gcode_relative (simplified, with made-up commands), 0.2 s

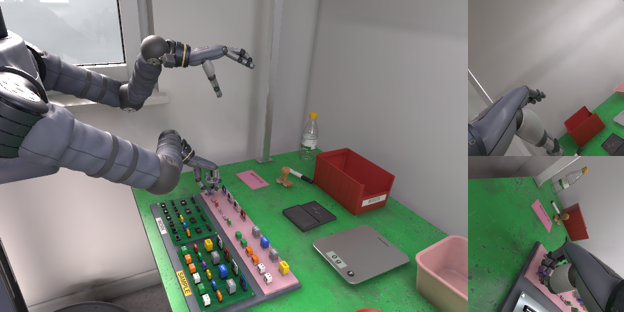R 544 51 789, 1 -41 -91, 100 -5 3, 1, tips 15 38 124, 24 54 125, 6 54 125, -10 40 63, -21 40 56. L 587 -26 1191, 64 -18 -74, -72 20 -67, 96, tips 15 12 123, 21 -106 124, 4 -106 125, -13 -107 122, -28 -104 102. Base. Camera 164 -823 1421, 42 78 -46, 89 -46 3

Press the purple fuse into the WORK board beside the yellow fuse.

T1 G91 G1 X0.1 Y0.1 Z1.3 A0.0 B0.0 C0.0 S0.0
T1 M100 (ring) 0.0 0.0 -0.9
T1 M100 (little) -0.4 -0.2 -1.2
